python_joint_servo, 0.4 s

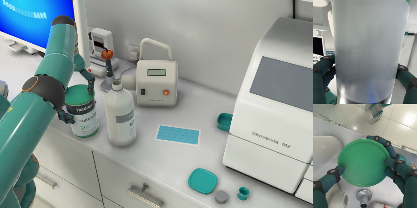R joints 150 -14 -77 39 118 -93 -72, 304 313 197, -1 0 -100, -92 39 1, 79, tips 0 -49 146, 12 46 147, -12 48 147. L joints -7 13 50 133 -64 77 28, 303 313 101, 69 -72 -5, 72 69 -1, 98, tips 0 60 146, 12 -54 147, -12 -55 147. Torso joints 405. Camera 381 -546 801, 18 75 -63, 97 -24 0
right.servo_j([2.616, -0.242, -1.338, 0.680, 2.058, -1.625, -1.255])
right.gripper.move(0.079)
right.move_thumb(0.000, -0.049, 0.146)
right.move_index(0.012, 0.046, 0.147)
right.move_middle(-0.012, 0.048, 0.147)
left.servo_j([-0.131, 0.229, 0.878, 2.320, -1.110, 1.337, 0.495])
left.gripper.move(0.098)
left.move_thumb(0.000, 0.060, 0.146)
left.move_index(0.012, -0.054, 0.147)
left.move_middle(-0.012, -0.055, 0.147)
torso.move(0.405)

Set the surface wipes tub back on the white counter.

right.servo_j([2.623, -0.246, -1.327, 0.662, 2.057, -1.639, -1.262])
right.gripper.move(0.080)
right.move_thumb(0.000, -0.049, 0.145)
right.move_index(0.012, 0.048, 0.147)
left.servo_j([-0.132, 0.226, 0.876, 2.319, -1.115, 1.338, 0.490])
left.gripper.move(0.082)
left.move_thumb(0.000, 0.023, 0.143)
left.move_index(0.012, -0.027, 0.146)
left.move_middle(-0.012, -0.027, 0.146)
